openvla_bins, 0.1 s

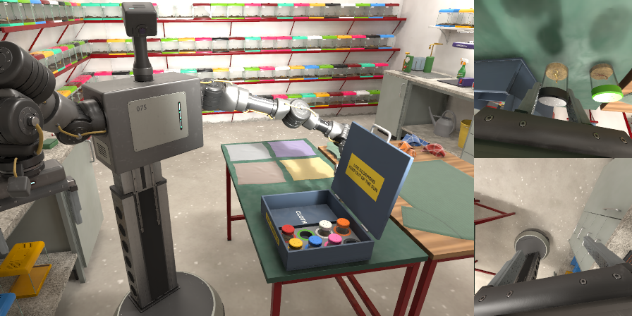R -354 131 578, 0 91 42, -73 29 -62, 110. L 482 152 1401, -12 98 -18, 98 8 -19, 45. Base. Camera 799, 0 -91 -42

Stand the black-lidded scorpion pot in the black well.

128 128 128 128 128 128 255 128 119 133 127 125 126 83 128 128 128
